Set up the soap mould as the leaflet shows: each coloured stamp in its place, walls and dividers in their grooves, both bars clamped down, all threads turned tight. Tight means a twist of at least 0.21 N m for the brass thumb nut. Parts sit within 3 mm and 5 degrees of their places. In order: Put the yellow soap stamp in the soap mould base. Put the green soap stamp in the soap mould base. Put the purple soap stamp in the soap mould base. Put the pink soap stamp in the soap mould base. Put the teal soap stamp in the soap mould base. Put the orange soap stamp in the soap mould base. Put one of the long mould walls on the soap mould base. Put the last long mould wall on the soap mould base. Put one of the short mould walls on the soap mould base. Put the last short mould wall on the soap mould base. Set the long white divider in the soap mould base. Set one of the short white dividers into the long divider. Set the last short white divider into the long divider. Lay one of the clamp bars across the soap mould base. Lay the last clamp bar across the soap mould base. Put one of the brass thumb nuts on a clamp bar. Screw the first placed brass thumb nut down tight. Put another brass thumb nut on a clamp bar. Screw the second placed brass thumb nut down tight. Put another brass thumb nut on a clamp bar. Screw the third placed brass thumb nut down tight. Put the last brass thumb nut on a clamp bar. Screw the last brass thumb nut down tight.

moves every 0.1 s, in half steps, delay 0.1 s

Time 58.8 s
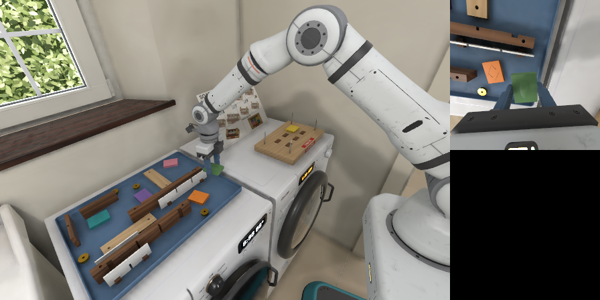C533 R481621407500600500546500589049e545511364

R572474561500470500500
R585488573500466500500
R589494577500464500500
R589498577500462500500
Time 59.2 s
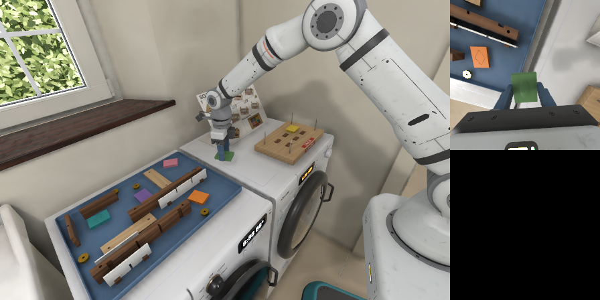C533 R494615418499600500529500596049e554506368

R589500577500462500500
R589500577500462500500
R588500579501462498500
R588498579501462498500
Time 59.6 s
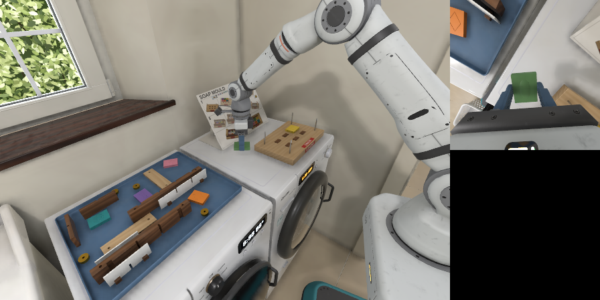C533 R512615434499600500503500600049e563505375

R589498577500462500500
R589498577500462500500
R588500576500462500500
R587500578500462500500
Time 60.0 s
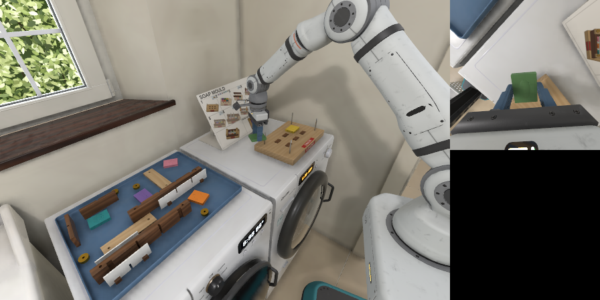C533 R530614449500600500476500597049e572506383

R588500579500462500500
R589498577502462501500
R589498577502462501500
R588500576501464498500
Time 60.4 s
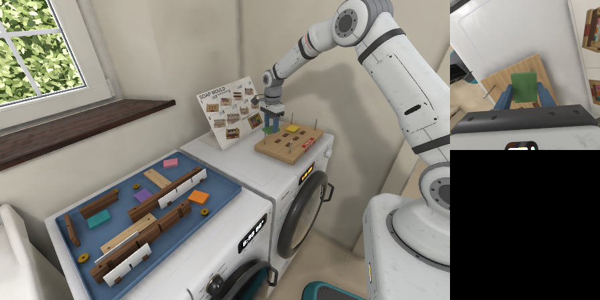C533 R548614465500600499451500587049e580510391

R585504576501464498500
R572516566500468500500
R558530549502476501500
R535548530500486500500
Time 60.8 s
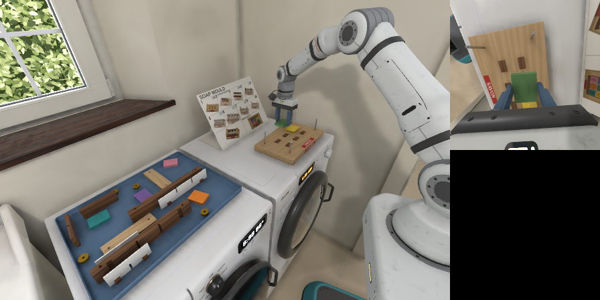C533 R565615480500600499431500573049e588516400

R517558514500492500500
R505558504
R503548500
R500528500
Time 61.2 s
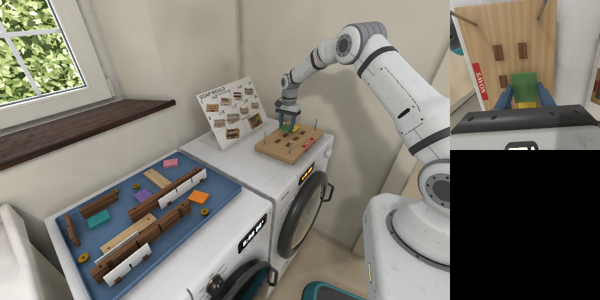C533 R570626484500600499426500567049e589523405

hold
hold
hold
hold
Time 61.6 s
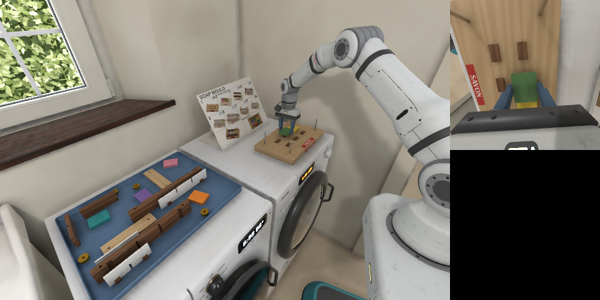C533 R570630484500600500426500568049e589525406

R500506500
R500512500
R500516500
R500514500
R500512500
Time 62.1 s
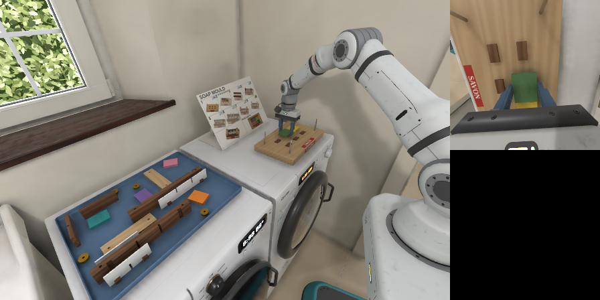C533 R570632484500600499426500568049e589526406

R500510500
R500506500
R500504500
R500504500500500500500
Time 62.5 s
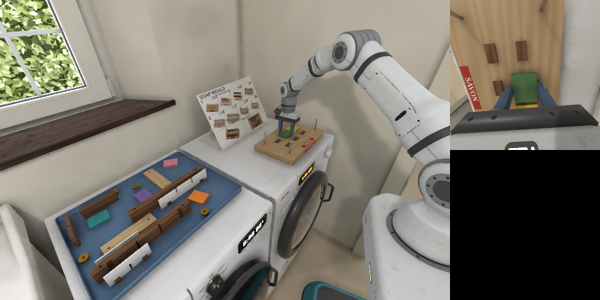C533 R570634484500600500426500568049e589527407

hold
hold
R500504500500500500510
R500504500500500500509
hold
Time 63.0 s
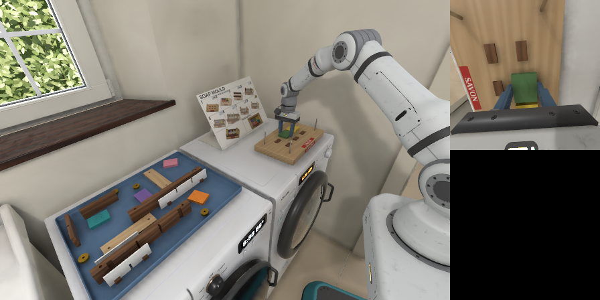C533 R570634484500600500426500568049e589527407

R500500500
hold
hold
hold
